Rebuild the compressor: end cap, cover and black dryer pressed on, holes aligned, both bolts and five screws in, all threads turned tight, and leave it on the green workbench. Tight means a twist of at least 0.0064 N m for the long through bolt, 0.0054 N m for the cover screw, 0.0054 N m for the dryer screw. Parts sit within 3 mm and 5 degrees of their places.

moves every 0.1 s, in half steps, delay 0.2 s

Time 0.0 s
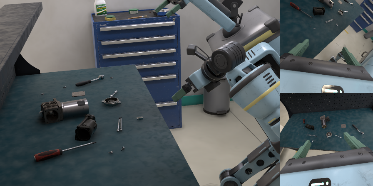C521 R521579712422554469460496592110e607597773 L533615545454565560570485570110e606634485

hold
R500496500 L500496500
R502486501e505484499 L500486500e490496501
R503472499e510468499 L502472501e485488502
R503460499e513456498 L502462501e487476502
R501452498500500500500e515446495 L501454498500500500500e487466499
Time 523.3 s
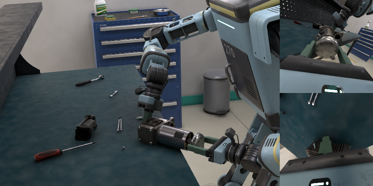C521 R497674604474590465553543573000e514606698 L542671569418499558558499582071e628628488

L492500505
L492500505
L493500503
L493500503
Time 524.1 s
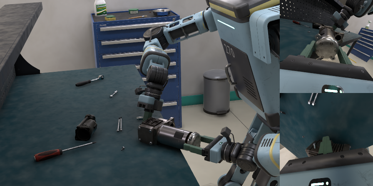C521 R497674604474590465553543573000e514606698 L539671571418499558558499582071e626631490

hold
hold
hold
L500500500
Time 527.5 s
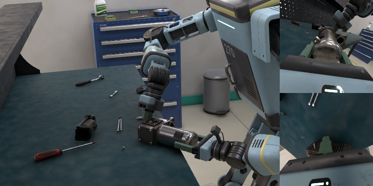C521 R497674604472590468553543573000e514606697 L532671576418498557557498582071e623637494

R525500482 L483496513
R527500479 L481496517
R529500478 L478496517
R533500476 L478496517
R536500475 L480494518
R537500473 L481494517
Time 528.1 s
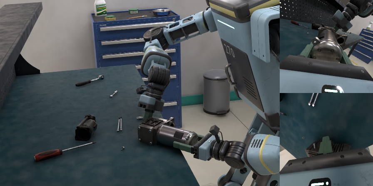C521 R497674604471590468554543573000e514606696 L531672577418498557557498582072e623637495

R541500471 L479494515
R544500470 L478494517
R545500468
hold
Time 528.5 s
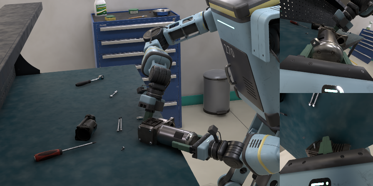C521 R497674604469590469554543573000e514607696 L530672577418498557557498582071e622638496

hold
hold
hold
hold
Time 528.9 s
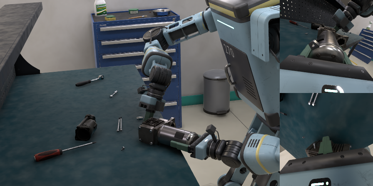C521 R498674604470590469554543573000e514607695 L529672578418498557557498582071e621639496

hold
L487494511
L484494511
L483494513
L480494514
hold
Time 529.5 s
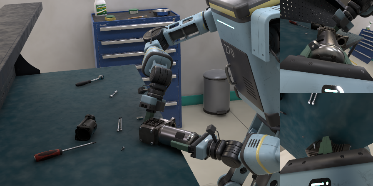C521 R498674604470590469554543573000e514607695 L529672578418498558558498582071e621639496

hold
L484494511
L483494513
L480494514
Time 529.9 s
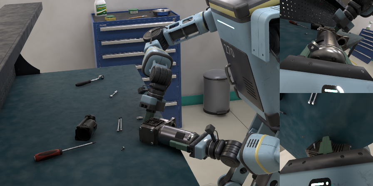C521 R499674604470590469554543573000e514607695 L528671579418498558558498582071e621639497

hold
L483494513
hold
L480494514
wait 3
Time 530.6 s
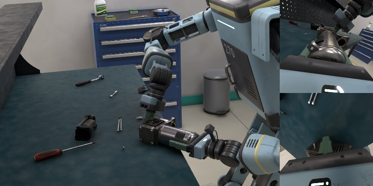C521 R499674604470590469554543573000e514607695 L528671579418498558558498582071e621639497

L479494515
L476494516
L475494518
L475494518
L473494519
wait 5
L472496520
hold
L469496521
L468496523500498500500
hold
hold
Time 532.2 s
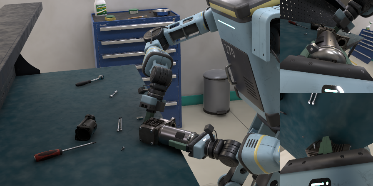C521 R499674604469590469554543573000e514607695 L527671579418498558558498582071e620640497

hold
R530500476 L474496517
R526500480 L479496515
R519500483 L484496511
R513500489 L490496508
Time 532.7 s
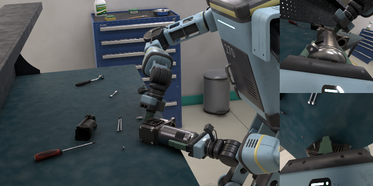C521 R498674604471590469553543573000e514607696 L527671580418499558558498582071e620640498

R507500492 L494496506
R503500495 L498498503
L500498500
L501500498
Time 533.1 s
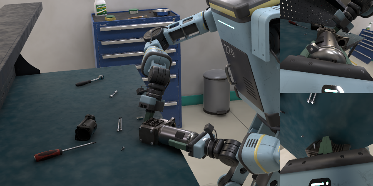C521 R498674603473590466553543573000e514607697 L527671580418498557557498582071e621640498

hold
R504500498 L500500500
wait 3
L503500499
L504500498
hold
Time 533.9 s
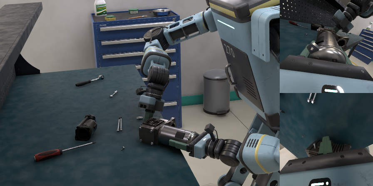C521 R498674603474590466553543573000e514607697 L527671579418498557557498582071e621640497

hold
hold
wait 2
L508500495
L515500490
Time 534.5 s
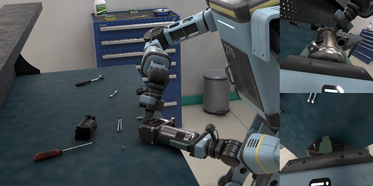C521 R498674603474590465553543573000e514607697 L528671579418498557557498582071e621640497

L526500483
L536502475
L546502469
L550502467503500499500
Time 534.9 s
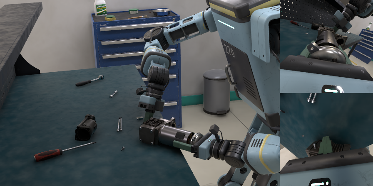C521 R498674603474590465553544573000e514607697 L533671575418498557557498582071e624636494

L542502472510500494500
L531500479520500486500
L516500489542502472500
L504500498565502457500
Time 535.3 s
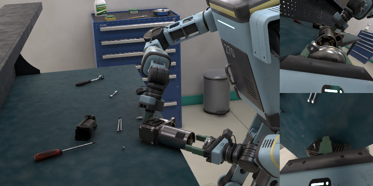C521 R498674603474590465553543573000e514607697 L542671569418498557557488582071e627628488

L499500502578502447500
L501498503586502442500
L502498501589502441500
L500500500589502441500
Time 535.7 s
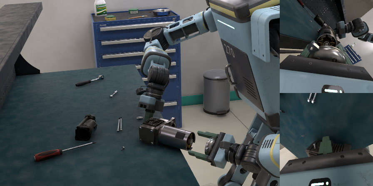C521 R498674603474590465553543573000e514607697 L543671569418498557545435562071e624627486

L500498500590502439500
L500498500590502439500
L500498500589502441500
L500498500587502440500
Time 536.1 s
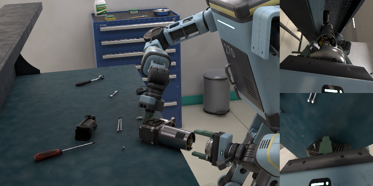C521 R498674603474590465553543573000e514607697 L543671569418498558498400494071e619625484

L500498500588502438500
L500498500590502439500
L500498500588502443500
L501500498582502444500
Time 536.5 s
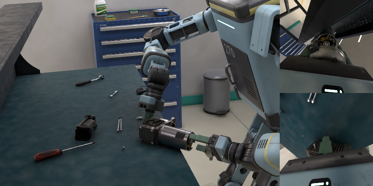C521 R498674603474590465553543573000e514607697 L543671569418499558460428443071e616624483

L499500497574502451500
L498498499561502460500
L500500500536502475500
L500500500
